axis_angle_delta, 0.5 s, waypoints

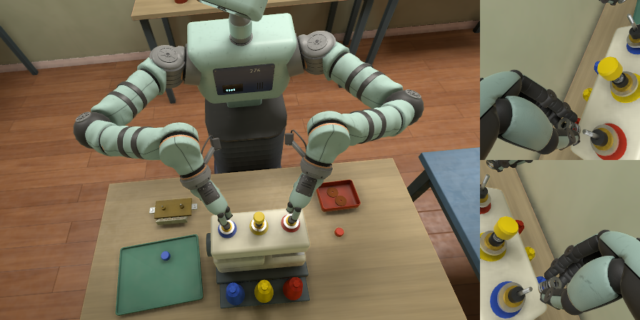R 566 -92 300, 0 -1 -100, 87 50 -1, 7, tips 13 30 104, 21 50 105, 5 49 106. L 566 85 292, 0 0 -100, -87 50 0, 6, tips 12 -29 105, 20 -47 107, 5 -48 105. Base. Camera 817 -31 903, -55 -1 -83, 7 100 -6

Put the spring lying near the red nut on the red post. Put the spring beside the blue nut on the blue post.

right position: 0.1 0.6 -0.6; rotation: 0.79 -0.59 0.17 0.3; gripper: 0.0; thumb: 0.1 0.6 -0.2; index: -0.1 -0.2 0.0; middle: 0.0 -0.3 -0.1
left position: 0.0 -0.1 0.0; rotation: -0.29 0.71 -0.64 0.2; gripper: 0.0; thumb: 0.1 -0.8 -0.2; index: -0.1 0.6 -0.2; middle: 0.0 0.1 0.0
base: 0.0 -0.1 0.0
